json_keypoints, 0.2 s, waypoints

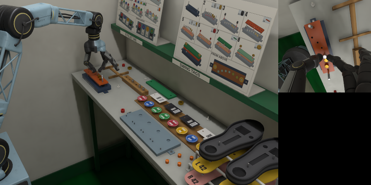R 707 293 94, 0 0 -100, 92 -40 0, 10, tips 0 -17 176, 30 110 168, 0 15 178, -30 110 167. Base. Camera 68 -1015 783, 50 70 -51, 81 -58 -1
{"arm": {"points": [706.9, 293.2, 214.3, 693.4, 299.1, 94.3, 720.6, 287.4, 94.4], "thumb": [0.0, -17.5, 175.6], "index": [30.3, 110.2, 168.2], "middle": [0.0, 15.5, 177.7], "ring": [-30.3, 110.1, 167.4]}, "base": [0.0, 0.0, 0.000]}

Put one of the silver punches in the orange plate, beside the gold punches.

{"arm": {"points": [706.2, 291.5, 212.2, 697.1, 295.5, 92.2, 715.5, 287.6, 92.2], "thumb": [0.0, -14.5, 174.5], "index": [30.3, 109.6, 167.8], "middle": [0.0, 10.7, 175.8], "ring": [-30.3, 110.2, 167.2]}}
